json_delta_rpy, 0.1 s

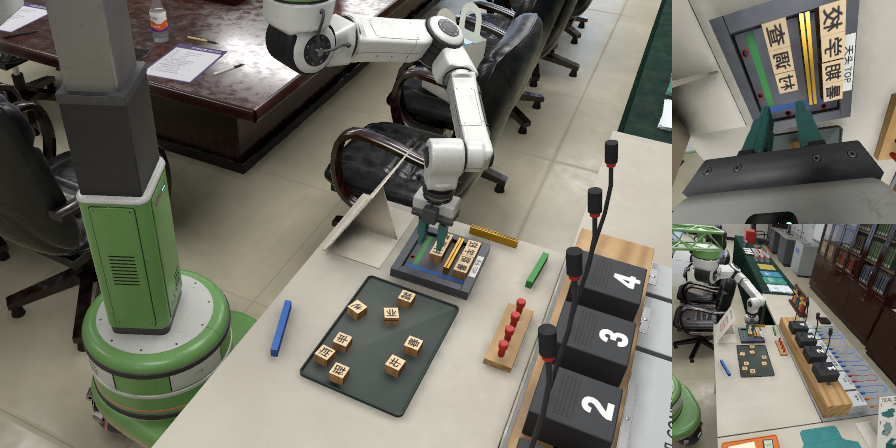R 632 -103 84, 0 1 -100, 90 -43 0, 33. Base. Camera 429 -1313 1042, -1 80 -61, 100 3 3

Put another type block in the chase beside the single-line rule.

{"arm": {"position": {"x": -19.3, "y": -19.1, "z": 1.2}, "rotation": {"roll": 0.0, "pitch": 0.0, "yaw": -2.0}, "grip": 0.41}}
